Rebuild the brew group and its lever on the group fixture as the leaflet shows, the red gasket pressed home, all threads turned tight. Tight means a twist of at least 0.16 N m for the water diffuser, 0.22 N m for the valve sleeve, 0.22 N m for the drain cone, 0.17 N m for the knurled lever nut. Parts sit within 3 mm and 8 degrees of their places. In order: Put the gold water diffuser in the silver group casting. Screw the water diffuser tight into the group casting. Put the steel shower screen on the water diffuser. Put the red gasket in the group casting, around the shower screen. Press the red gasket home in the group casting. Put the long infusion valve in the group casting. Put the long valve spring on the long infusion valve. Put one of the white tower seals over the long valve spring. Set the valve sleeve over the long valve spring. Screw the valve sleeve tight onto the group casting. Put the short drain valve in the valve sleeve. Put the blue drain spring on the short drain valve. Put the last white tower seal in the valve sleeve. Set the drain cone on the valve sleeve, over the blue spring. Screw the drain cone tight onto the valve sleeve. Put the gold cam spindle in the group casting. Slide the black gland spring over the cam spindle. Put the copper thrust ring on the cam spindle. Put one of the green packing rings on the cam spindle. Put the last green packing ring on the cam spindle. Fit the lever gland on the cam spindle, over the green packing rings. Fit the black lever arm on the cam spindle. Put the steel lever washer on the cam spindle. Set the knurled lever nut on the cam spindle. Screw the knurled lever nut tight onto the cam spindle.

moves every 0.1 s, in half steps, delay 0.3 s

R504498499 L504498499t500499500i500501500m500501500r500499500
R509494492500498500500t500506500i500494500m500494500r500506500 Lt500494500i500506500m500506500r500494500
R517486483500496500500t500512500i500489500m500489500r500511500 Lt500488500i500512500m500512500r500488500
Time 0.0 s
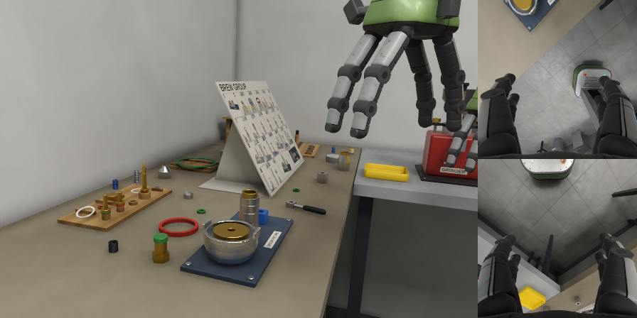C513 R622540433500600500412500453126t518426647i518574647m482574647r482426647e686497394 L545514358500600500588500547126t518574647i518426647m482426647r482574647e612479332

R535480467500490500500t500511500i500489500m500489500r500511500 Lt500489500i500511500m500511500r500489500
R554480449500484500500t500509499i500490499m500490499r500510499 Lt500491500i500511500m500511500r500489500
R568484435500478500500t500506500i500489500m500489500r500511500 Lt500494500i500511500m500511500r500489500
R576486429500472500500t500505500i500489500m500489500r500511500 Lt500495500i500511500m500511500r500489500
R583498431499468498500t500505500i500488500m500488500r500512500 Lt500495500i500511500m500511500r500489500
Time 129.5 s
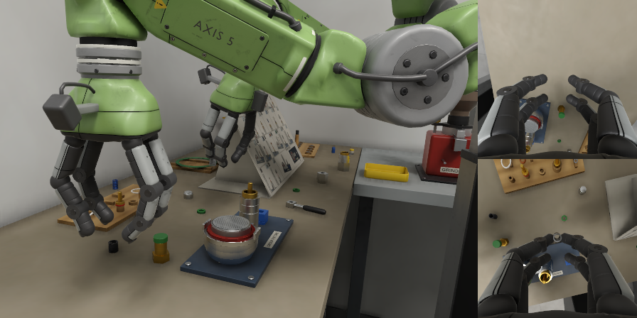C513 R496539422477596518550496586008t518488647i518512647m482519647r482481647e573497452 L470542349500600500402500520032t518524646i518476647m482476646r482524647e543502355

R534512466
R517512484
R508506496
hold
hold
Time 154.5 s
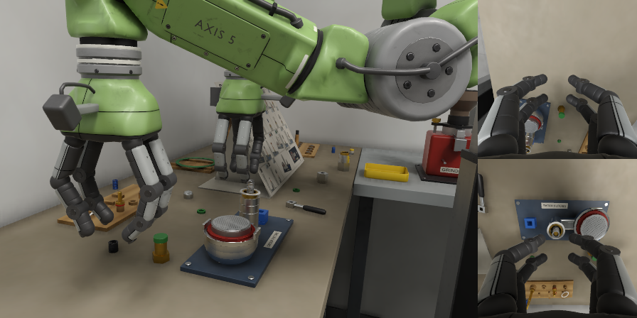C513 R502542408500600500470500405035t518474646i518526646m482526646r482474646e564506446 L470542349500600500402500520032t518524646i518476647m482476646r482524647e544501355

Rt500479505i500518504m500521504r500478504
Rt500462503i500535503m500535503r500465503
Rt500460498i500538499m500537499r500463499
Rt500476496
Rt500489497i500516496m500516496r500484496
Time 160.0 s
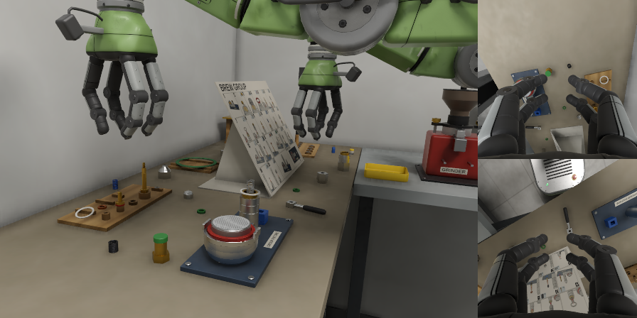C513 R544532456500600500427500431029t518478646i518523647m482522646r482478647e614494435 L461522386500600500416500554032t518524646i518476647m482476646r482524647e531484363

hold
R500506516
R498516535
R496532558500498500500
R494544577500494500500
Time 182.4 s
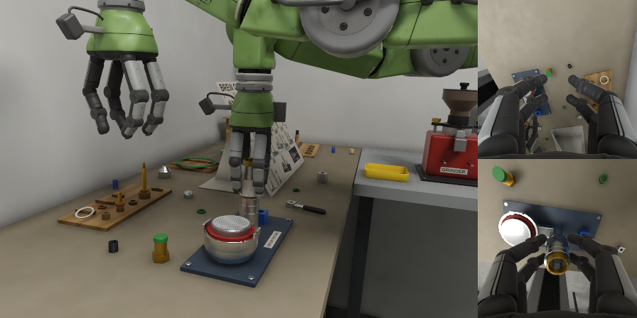C513 R507547407500600500518500598031t518476647i518524647m482524646r482476647e583489424 L462522385500600500416500554032t518524646i518476647m482476646r482524647e531485363

Rt500508500i500492500m500492500r500509500
Rt500502499i500497499m500497499r500504499
Rt500509497i500486496m500486496r500514495
Rt500504500i500496500m500497500r500504500
Rt500502501m500498501
Rt500498501m500501501r500499501
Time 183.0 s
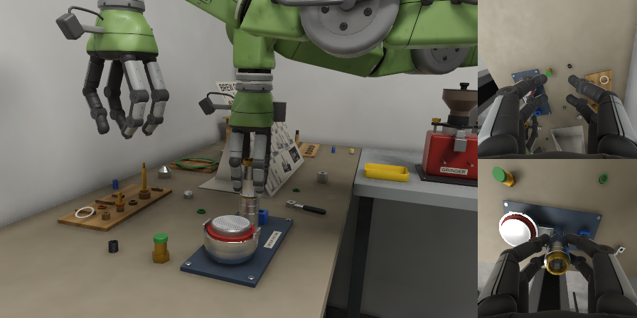C513 R507547407500600500518500598021t518481646i518519646m482519646r482482647e583488424 L462522385500600500416500554032t518524646i518476647m482476646r482524647e531485363

Rt500507497i500486495m500487495r500512495
Rt500516492i500475487m500476488r500524487
Rt500520490i500471484m500472485r500529484
R504498501500502500500m500476487
R502498500500520502500t499518492i500472485m500475487r500528485
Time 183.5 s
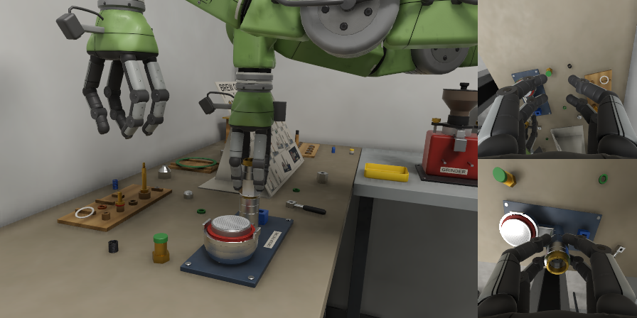C513 R507547407500600500518500598016t519483646i518516646m482515646r482485646e583488424 L462521385500600500416500554032t518524646i518476647m482476646r482524647e531485363

R502498500500544502500t499517492
R502498500500574500500
R502498500498594500500i500471484
R502498500498606500500
R502498502500608502500t498517492m500474486r500528485
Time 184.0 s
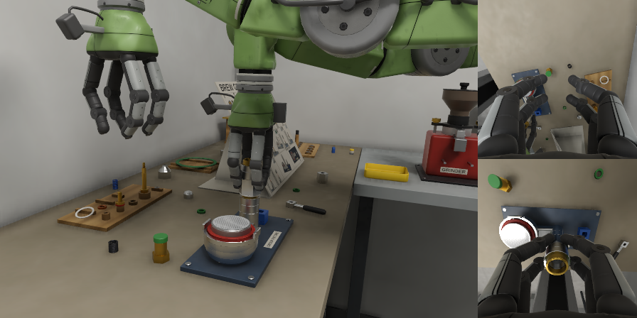C513 R507547408500600501532499595008t520489644i518513645m482511644r482488645e583489424 L462521385500600500416500554032t518524646i518476647m482476646r482524647e531485363

R502498502500608502500
R502498502500608500500
R502498502500610500500
R502498502502610500500
R502498502502608500500
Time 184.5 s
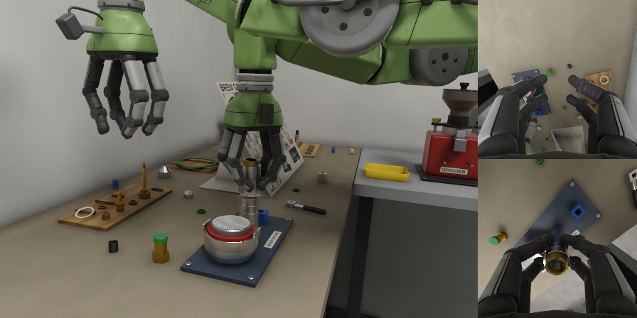C513 R507547407500600500594500534008t520489645i518512645m482510644r482488645e583494424 L462522385500600500416500554032t518524646i518476647m482476646r482524647e531485363

R502498502500608500500
R503498503500608500500
R503498503500610500500
R503498503502610500500
R505498503502610500500
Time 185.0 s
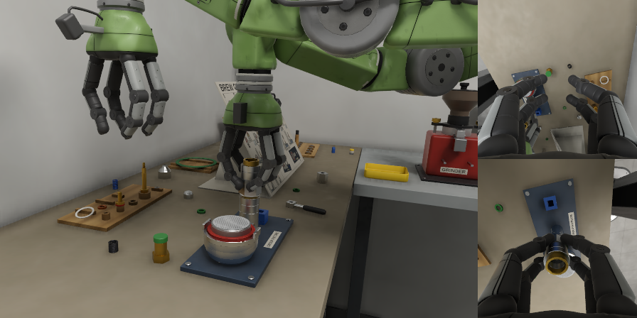C513 R507547407500600500582500442008t520489645i518512645m482510644r482488645e582498424 L462522385500600500416500554032t518524646i518476647m482476646r482524647e531485363

R505498503502608500500
R505498503500608500500
R504498501500610500500e496506499
R504498501500610500500
R504498501500610498500
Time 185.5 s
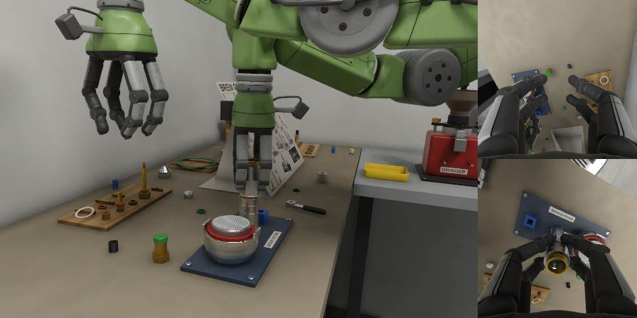C513 R507547407500600500500500400008t520489645i518513645m482511644r482489645e581502423 L462522385500600500416500554032t518524646i518476647m482476646r482524647e531485363

R504498501500608498500
R504498501500608500500
R506498501500608500500
R504498501500610500500
R504498501500610500500
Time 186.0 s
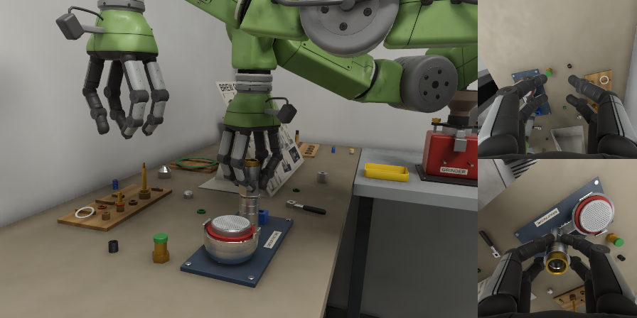C513 R507547408500600500418500443008t520489645i518513645m482511644r482489645e580505423 L462522386500600500416500554032t518524646i518476647m482476646r482524647e531485363

R504498501500610500500
R504498499498602500500
R504498499498566500500
hold
hold
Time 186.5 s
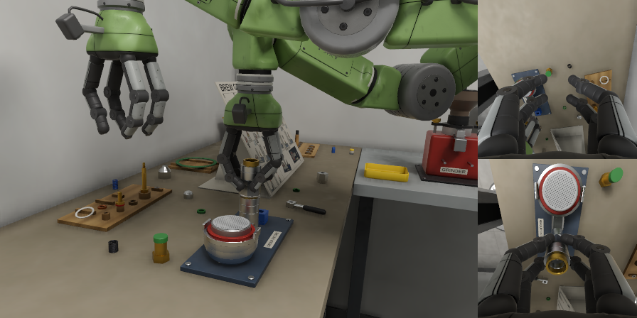C513 R507547408500600500406500535008t520489645i518513645m482511644r482489645e579508423 L462522385500600500416500554032t518524646i518476647m482476646r482524647e531485363

R504498499500500500500
hold
hold
Rt499513494i500478489m500480490r500522489
Rt500505498i500492497m500493497r500508497
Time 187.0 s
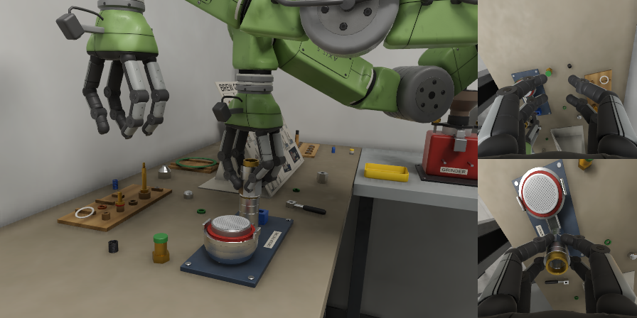C513 R507547408500600500420500560008t520489645i518513645m482511644r482489645e579509423 L462522386500600500416500554032t518524646i518476647m482476646r482524647e531485363

Rt500499500i500501500m500501500r500499500
Rt500499500i500501500m500501500r500499500
R502498500500498500500t499498500i500501500m500501500r500498500
R502500500500494500500t499497500i500501500m500502500r500498500
R502500500500478500500t499493500i500505500m500506500r500493500
R504498501500456500500t499490501i500509500m500510501r500490501
R504498501500426500500t499490501i500509500m500511501r500489501
R502498500500404500500t499496501i500505501m500510502r500495501
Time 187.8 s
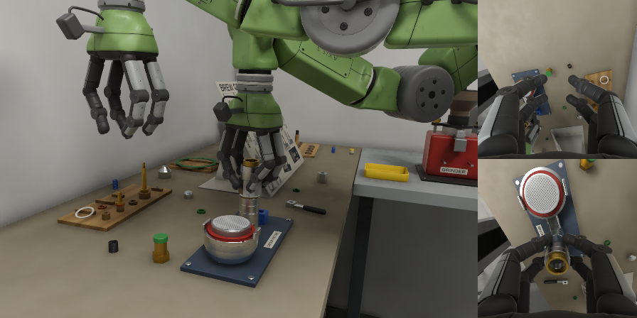C513 R507547408500600500418500558015t520485645i518516646m482514645r482485645e579509423 L462521386500600500416500554032t518524646i518476647m482476646r482524647e531485363

R502500500500394500500i500501501m500503501
R502498502500392500500m500499500r500501500
R504498501500392500500
R502498502500392500500m500498500
R502498502500390500500
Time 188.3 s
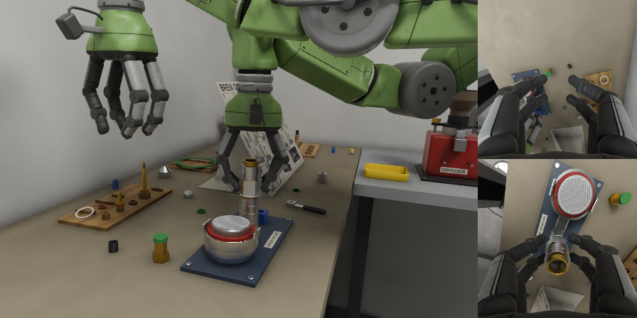C513 R507547407500600500401500487032t518476646i518524647m482526647r482476647e579507423 L462522385500600500416500554032t518524646i518476647m482476646r482524647e531485363

R502500502500390500500
R504500499500392500500
R504500499500392500500
R502498500500392500500
R502498502500392500500
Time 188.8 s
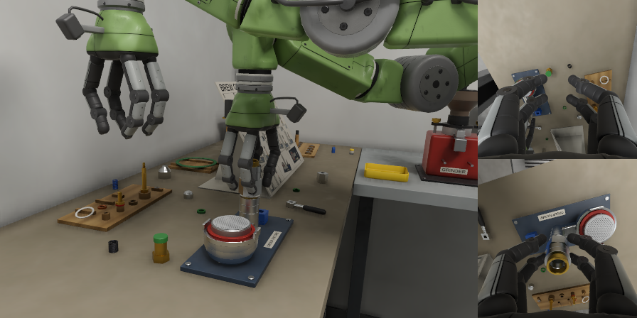C513 R507547408500600500446500416031t518476646i518524647m482524647r482476646e580504423 L462522385500600500416500554032t518524646i518476647m482476646r482524647e531485363

R502498502500392500500
R504498501500392500500
R502498502500392500500
R504498499500390500500
R502498500500390500500
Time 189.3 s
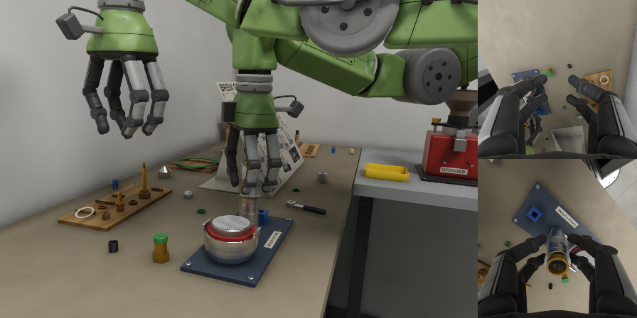C513 R507547408500600500539500408031t518476646i518524647m482524647r482476646e581501423 L462522385500600500416500554032t518524646i518476647m482476646r482524647e531485363

R504498499500392500500
R502498502500392500500
R502498502500392500500
R502500502498390500500
R504500499498392500500
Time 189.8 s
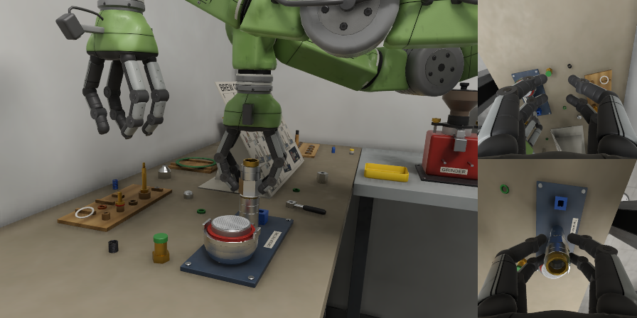C513 R507547407501600500599500489031t518476646i518524647m482524647r482476646e582497423 L462522385500600500416500554032t518524646i518476647m482476646r482524647e531485363

R504498501500392502500
R502496500500392502500
R502498502500390500500
R502500502500398500500
R504500501500434500500
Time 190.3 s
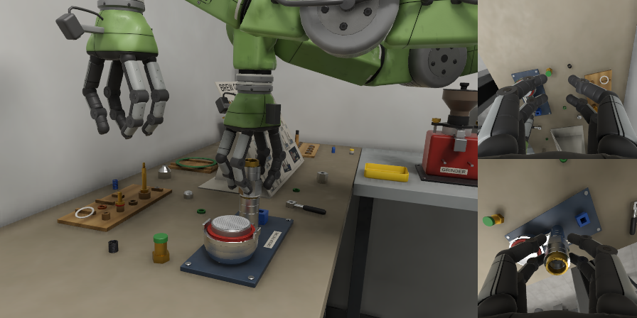C513 R507547408500600500566500575031t518476646i518524647m482524647r482476646e582494424 L462522385500600500416500554032t518524646i518476647m482476646r482524647e531485363

hold
hold
hold
R502498500t500505500i500494500m500495500r500505500
Rt500510500i500489500m500489500r500511500
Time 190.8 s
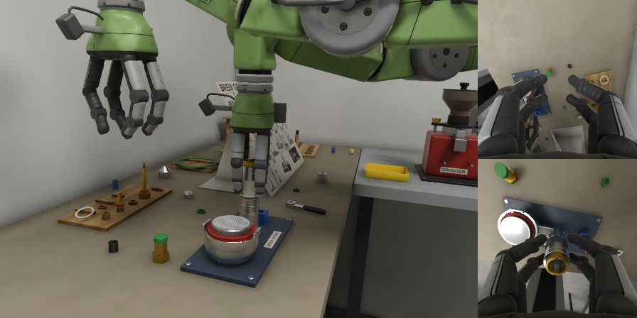C513 R507547408500600500513500599031t518476646i518524647m482524647r482476646e583491424 L462522385500600500416500554032t518524646i518476647m482476646r482524647e531485363

Rt500503500i500494499m500495499r500505499
Rt500510496i500484494m500484494r500516494
Rt500515493i500477489m500477489r500523489
Rm500480491r500521491
R502496500500510500500i500480491
R502496500500532500500t499512495i500479490m500482492r500520491
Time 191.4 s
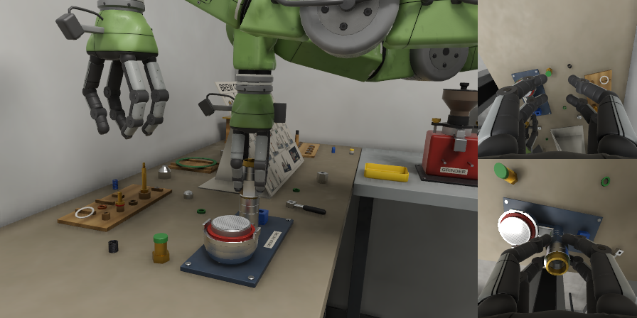C513 R507547408500600500513500599012t518485645i518514645m482513645r482486645e583491424 L462522385500600500416500554032t518524646i518476647m482476646r482524647e531485363

R502496500500560500500t499513495m500481492
R502496500500586502500t499514494i500477488m500479490r500522489
R502496502500602502500t499516493i500474487m500476488r500525488
R502496502500608502500t499517492i500472485m500474486r500527486
R502498502500610500500t499518491i500471484r500528485
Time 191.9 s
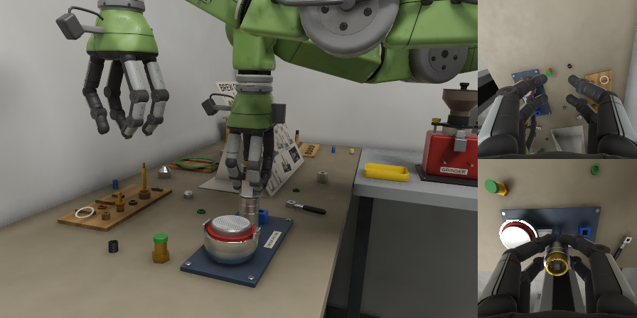C513 R507547408501600500541500591009t519487645i518513645m482511645r482488645e582492424 L462522386500600500416500554032t518524646i518476647m482476646r482524647e531485363

R502498502500610500500m500474486
R502498502500610500500
R502498502500610500500
R502498502500610500500
R502498502502610500500
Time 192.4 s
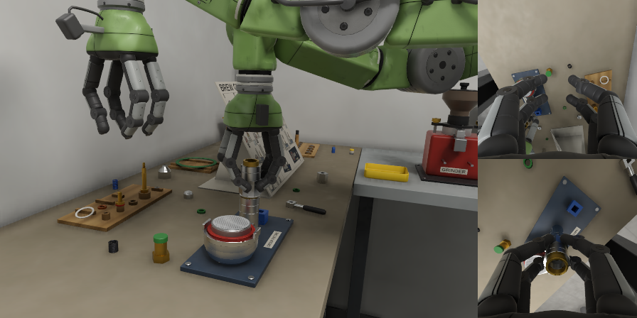C513 R507547407500600500598500519008t519488645i518512645m482511645r482488645e582496424 L462522385500600500416500554032t518524646i518476647m482476646r482524647e531485363

R502498502502610500500
R502498502500610500500
R502498502500610500500
R502498502500610500500
R504498501502610500500
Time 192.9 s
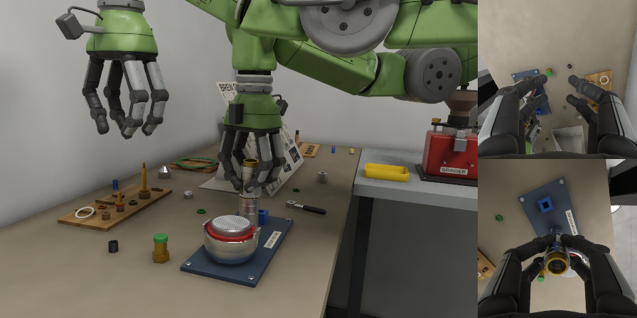C513 R507547407500600500577500437008t519488645i518512645m482511645r482488645e581500423 L462522385500600500416500554032t518524646i518476647m482476646r482524647e531485363

R504498501500610500500
R504498501500610500500
R505498503500610500500
R504498501500610500500
R504498501500610498500
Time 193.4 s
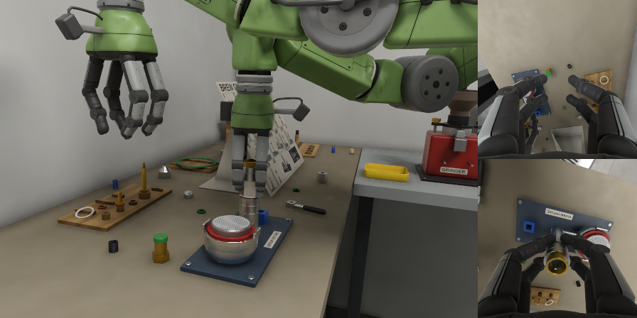C513 R507547407500600500482500402008t519488645i518512645m482511645r482488645e580504423 L462522385500600500416500554032t518524646i518476647m482476646r482524647e531485363

R504498501500610498500
R504498501500608500500
R504498501500608500500
R504498501500610500500
R504498501500612500500
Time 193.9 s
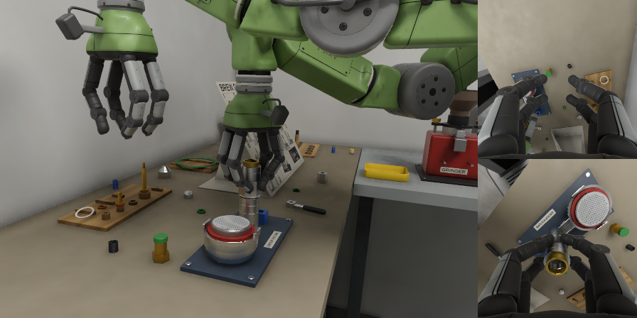C513 R507548408500600500409500459008t519488645i518512645m482511645r482488645e579507423 L462522385500600500416500554032t518524646i518476647m482476646r482524647e531485363

R504498501500610500500
R504498501500586500500
R504498501498546500500
Re500484502
Re500482500
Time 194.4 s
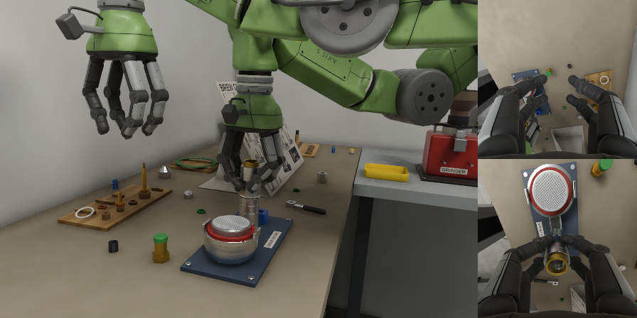C513 R507548408500600500414500551008t519488645i518512645m482511645r482488645e579510423 L462522385500600500416500554032t518524646i518476647m482476646r482524647e531485363

Re500482500
R504498499500500500500
hold
Rt499517492i501471484m501474486r501528485
Rt499509497i501485494m501486494r501515494
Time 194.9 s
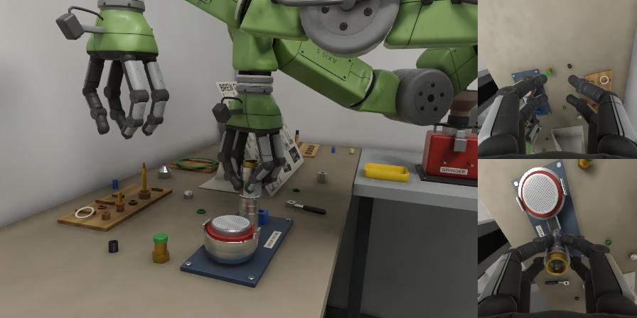C513 R507548408500600500420500561008t519488645i518512645m482511645r482488645e579510423 L462522385500600500416500554032t518524646i518476647m482476646r482524647e531485363

Rt499500500i500499500m500499500r500501500
R504498499500498500500t500499500i500501500m500501500r500499500
Rt500499500i500501500m500501500r500499500
Rt500498499i500501499m500501499r500498499
Rt500497500i500502500m500502500r500497500
R502498502500488500500t499492500i500508500m500509500r500492500
R502498502500466500500t499490501i500510500m500511501r500490501
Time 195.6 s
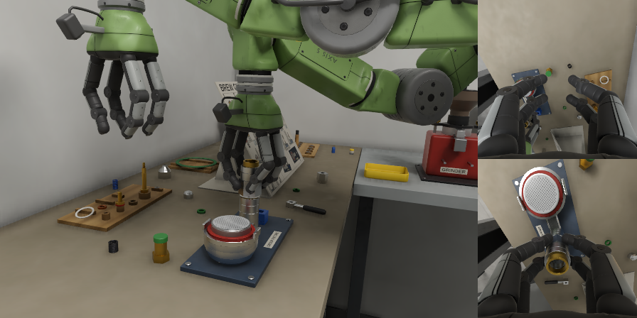C513 R507547408500600500420500560012t519486645i518515646m482513645r482486645e579510423 L462522385500600500416500554032t518524646i518476647m482476646r482524647e531485363

R502498502500440500500t499494501i500509500m500511501
R504498501500414500500i500503501m500504501r500497501
R502498502498398500500t500500501i500500501m500500501
R502498500500392500500
R502498500500392500500i500499500
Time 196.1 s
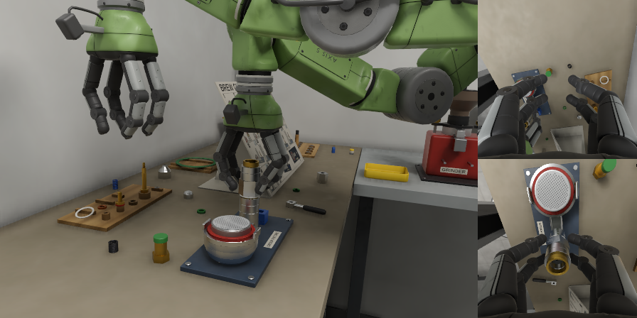C513 R507547408500600500406500533032t518476646i518525646m482525646r482476646e579509423 L462522385500600500416500554032t518524646i518476647m482476646r482524647e531485363

R504498499500390500500
R504498501500392500500
R502498502500390500500
R502500502500390500500
R502498500498390500500
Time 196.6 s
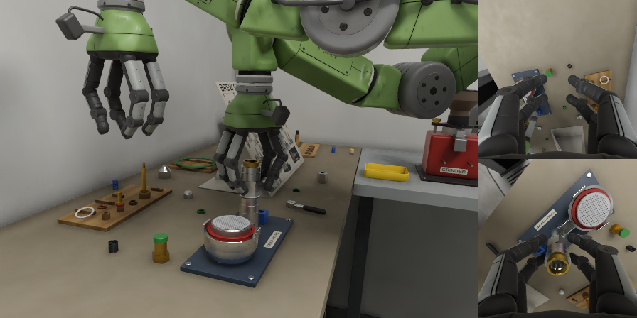C513 R507547407500600500419500442032t518476647i518524647m482524647r482476646e580507423 L462522385500600500416500554032t518524646i518476647m482476646r482524647e531485363

R502498502500392500500
R502498502500392500500
R504500499500392500500
R504498499500392500500
R504498499500392502500
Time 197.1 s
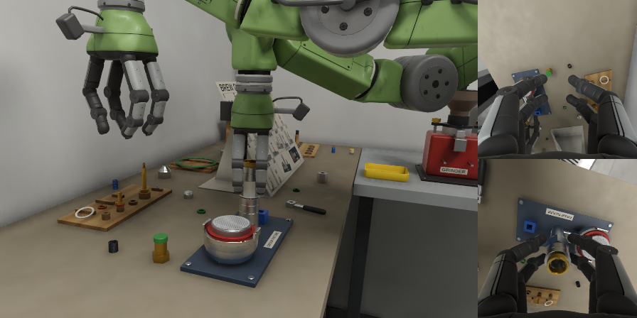C513 R507547408500600500492500400032t518476647i518524647m482524647r482476646e580504423 L462522385500600500416500554032t518524646i518476647m482476646r482524647e531485363

R502498502500392500500
R502498502500392500500
R502498502500390500500
R504500499498390500500
R502498500498390500500
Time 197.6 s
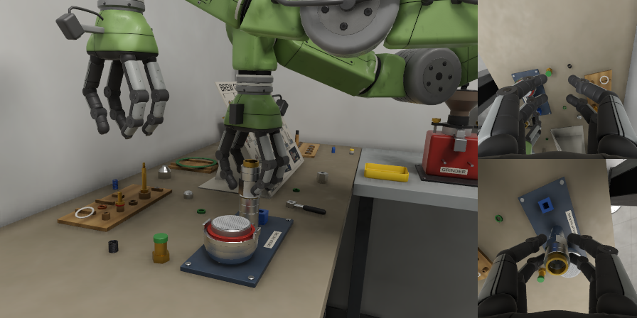C513 R507547408500600500583500445032t518476647i518524647m482524647r482476646e581501423 L462521385500600500416500554032t518524646i518476647m482476646r482524647e531485363

R504498501500392500500
R504498501500392502500
R502498500500392502500
R502500500500392500500
R502498502500390500500
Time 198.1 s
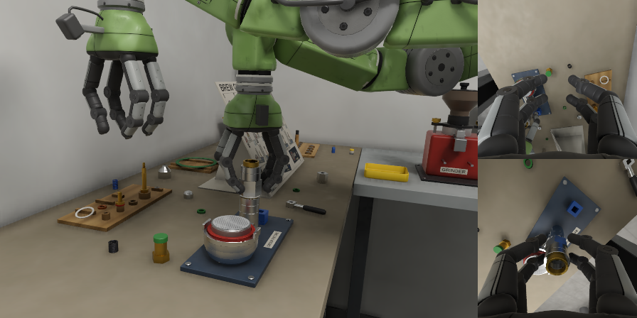C513 R507547408501600500596499529032t518476647i518524647m482524647r482476646e582497424 L462522385500600500416500554032t518524646i518476647m482476646r482524647e531485363

R504498501500390500500
R502498502500414500500
R502500502500456500500e500484500 Le498502500
R502498500
hold
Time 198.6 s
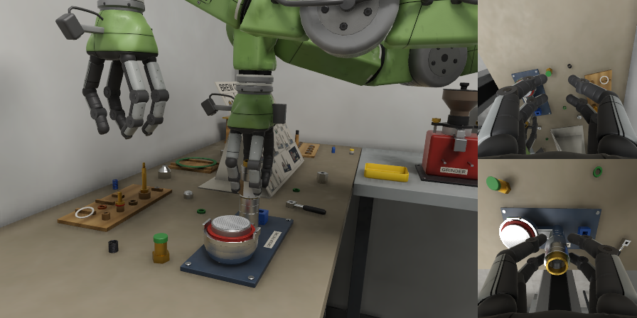C513 R507547408500600500522500598032t518476647i518524647m482524647r482476646e582494424 L462522385500600500416500554032t518524646i518476647m482476646r482524647e531485363

hold
Rt500506500i500494500m500494500r500505500
Rt500511500i500489500m500489500r500511500
Rt500506498i500492498m500492498r500508498
Rt500501500i500499500m500498500r500501500
Rt500500501i500497500m500499500r500503500
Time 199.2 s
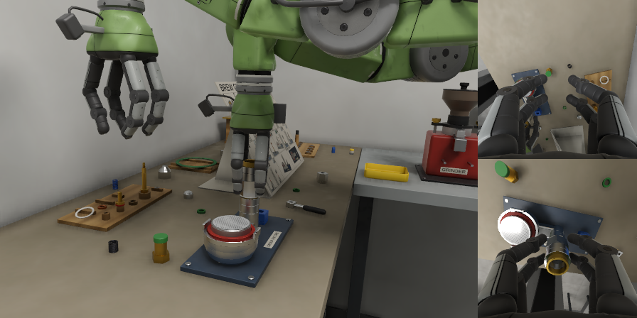C513 R507547407500600500511500599029t518478647i518523647m482523647r482477646e582492424 L462522385500600500416500554032t518524646i518476647m482476646r482524647e531485363

Rt500508498i500489497m500489497r500510497
Rt500516493i500477490m500477490r500522490
Rt500522488i500470483m500470483r500530483
R502498502500512500500t499519490i500472484m500473485r500527485
R502496500500532500500t499519490i500472484m500473485r500528485
